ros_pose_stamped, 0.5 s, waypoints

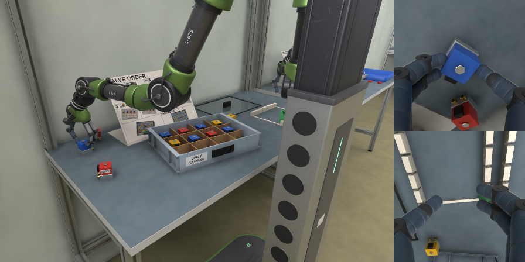R 287 -512 152, 0 0 -100, -100 0 0, 44, tips 0 -31 146, 12 30 147, -12 30 147. L 618 419 50, -1 0 -100, 84 53 -1, 41, tips 0 31 145, 12 -24 147, -12 -31 147. Base. Camera -367 733 512, 66 -63 -41, -69 -73 1
right_pose: {position: {x: 0.2870, y: -0.5124, z: 0.1518}, orientation: {x: 0.707, y: -0.707, z: -0.001, w: 0.001}}
right_gripper: {position: 0.0435}
right_thumb: {thumb_x: 0.0000, thumb_y: -0.0307, thumb_z: 0.1457}
right_index: {index_x: 0.0115, index_y: 0.0296, index_z: 0.1468}
right_middle: {middle_x: -0.0115, middle_y: 0.0301, middle_z: 0.1469}
left_pose: {position: {x: 0.6179, y: 0.4191, z: 0.0501}, orientation: {x: -0.482, y: -0.876, z: 0.003, w: 0.002}}
left_gripper: {position: 0.0406}
left_thumb: {thumb_x: 0.0000, thumb_y: 0.0305, thumb_z: 0.1452}
left_index: {index_x: 0.0115, index_y: -0.0236, index_z: 0.1469}
left_middle: {middle_x: -0.0115, middle_y: -0.0308, middle_z: 0.1468}
base: {forward: 0.0000, left: 0.0000, turn_left: 0.000}

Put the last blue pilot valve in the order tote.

right_pose: {position: {x: 0.2870, y: -0.5125, z: 0.1518}, orientation: {x: 0.707, y: -0.707, z: 0.000, w: 0.001}}
right_gripper: {position: 0.0432}
right_thumb: {thumb_x: 0.0000, thumb_y: -0.0302, thumb_z: 0.1457}
right_index: {index_x: 0.0115, index_y: 0.0298, index_z: 0.1468}
right_middle: {middle_x: -0.0115, middle_y: 0.0294, middle_z: 0.1472}
left_pose: {position: {x: 0.6128, y: 0.4169, z: 0.0694}, orientation: {x: -0.455, y: -0.890, z: 0.003, w: 0.000}}
left_gripper: {position: 0.0199}
left_thumb: {thumb_x: 0.0000, thumb_y: 0.0124, thumb_z: 0.1403}
left_index: {index_x: 0.0115, index_y: -0.0095, index_z: 0.1423}
left_middle: {middle_x: -0.0115, middle_y: -0.0170, middle_z: 0.1437}
